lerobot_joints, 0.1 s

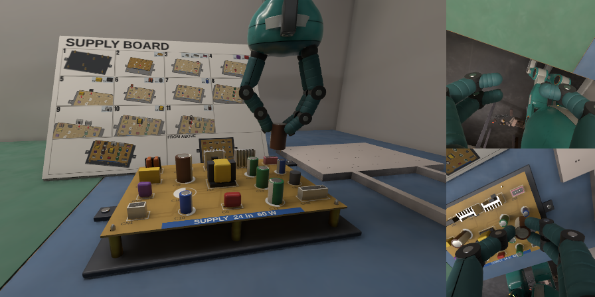R joints 123 70 -83 117 -76 85 3, 450 -149 110, 0 0 -100, -34 -94 0, 12, tips 0 -15 145, 12 14 147, -12 16 147. L joints 85 131 -32 141 -49 88 -30, 272 326 202, 0 1 -100, 28 -96 -1, 43, tips 0 31 130, 12 -29 130, -12 -29 131. Torso joints 376. Base. Head -11 15. Camera 186 -18 148, 95 -19 -26, -19 -98 0
{"right_j1.pos": 123.0, "right_j2.pos": 69.6, "right_j3.pos": -82.7, "right_j4.pos": 116.9, "right_j5.pos": -76.3, "right_j6.pos": 84.8, "right_j7.pos": 3.5, "right_grip.pos": 10, "right_thumb_x.pos": 0.0, "right_thumb_y.pos": -14.6, "right_thumb_z.pos": 145.3, "right_index_x.pos": 11.5, "right_index_y.pos": 13.6, "right_index_z.pos": 146.5, "right_middle_x.pos": -11.5, "right_middle_y.pos": 15.7, "right_middle_z.pos": 146.8, "left_j1.pos": 85.2, "left_j2.pos": 130.7, "left_j3.pos": -31.8, "left_j4.pos": 140.6, "left_j5.pos": -48.6, "left_j6.pos": 88.1, "left_j7.pos": -30.1, "left_grip.pos": 34, "left_thumb_x.pos": 0.0, "left_thumb_y.pos": 31.0, "left_thumb_z.pos": 129.8, "left_index_x.pos": 11.5, "left_index_y.pos": -29.3, "left_index_z.pos": 130.5, "left_middle_x.pos": -11.5, "left_middle_y.pos": -29.4, "left_middle_z.pos": 130.5, "t1.pos": 376.5, "forward.pos": 0.0, "left.pos": 0.0, "turn_left.pos": 0.0, "pan.pos": -11.2, "tilt.pos": 15.1}

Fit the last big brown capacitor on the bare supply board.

{"right_j1.pos": 124.3, "right_j2.pos": 62.1, "right_j3.pos": -81.3, "right_j4.pos": 116.5, "right_j5.pos": -76.0, "right_j6.pos": 84.7, "right_j7.pos": -8.0, "right_grip.pos": 0, "right_thumb_x.pos": 0.0, "right_thumb_y.pos": -3.9, "right_thumb_z.pos": 141.0, "right_index_x.pos": 11.5, "right_index_y.pos": 5.6, "right_index_z.pos": 143.8, "right_middle_x.pos": -11.5, "right_middle_y.pos": 6.1, "right_middle_z.pos": 143.7, "left_j1.pos": 85.2, "left_j2.pos": 130.8, "left_j3.pos": -32.0, "left_j4.pos": 140.7, "left_j5.pos": -48.6, "left_j6.pos": 88.0, "left_j7.pos": -30.2, "left_grip.pos": 34, "left_thumb_x.pos": 0.0, "left_thumb_y.pos": 30.9, "left_thumb_z.pos": 129.8, "left_index_x.pos": 11.5, "left_index_y.pos": -28.9, "left_index_z.pos": 130.4, "left_middle_x.pos": -11.5, "left_middle_y.pos": -29.1, "left_middle_z.pos": 130.8, "t1.pos": 377.1, "forward.pos": 0.0, "left.pos": 0.0, "turn_left.pos": 0.0, "pan.pos": -11.4, "tilt.pos": 15.2}
